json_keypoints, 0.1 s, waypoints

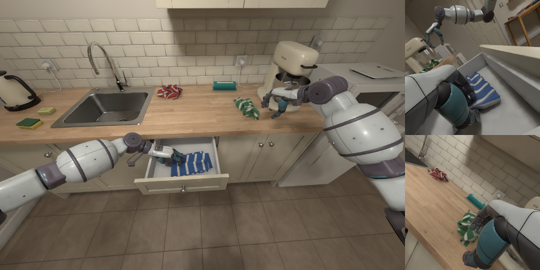R 752 -406 1042, 24 7 -97, 93 25 25, 56, tips 21 20 153, 30 97 155, 6 96 155. L 636 114 787, 0 -34 -94, 2 94 -34, 28, tips 22 -35 152, 30 -84 155, 6 -83 155. Base. Head -5 45. Camera 195 -7 1448, 70 -6 -71, -9 -100 0
{"right": {"points": [723.1, -414.3, 1158.0, 716.7, -415.2, 1032.3, 787.6, -395.9, 1051.5], "thumb": [20.9, 20.0, 153.0], "index": [30.0, 96.5, 154.8], "middle": [5.7, 96.2, 154.8]}, "left": {"points": [635.8, 154.2, 900.0, 636.1, 136.0, 779.0, 635.3, 91.2, 795.2], "thumb": [21.7, -35.3, 152.2], "index": [29.8, -83.5, 154.6], "middle": [6.1, -83.1, 155.0]}, "base": [0.0, 0.0, 0.000], "head": [-0.086, 0.785]}

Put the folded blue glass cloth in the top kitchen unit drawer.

{"right": {"points": [723.4, -414.0, 1158.1, 716.5, -415.2, 1032.3, 788.4, -395.6, 1051.7], "thumb": [21.0, 20.6, 152.9], "index": [29.9, 96.5, 154.9]}, "left": {"points": [635.3, 155.7, 897.6, 636.0, 140.9, 775.2, 635.0, 87.9, 794.6], "thumb": [20.7, -26.0, 154.2], "index": [30.0, -83.1, 154.9], "middle": [6.1, -83.2, 154.9]}, "base": [-0.2, 0.0, 0.000]}
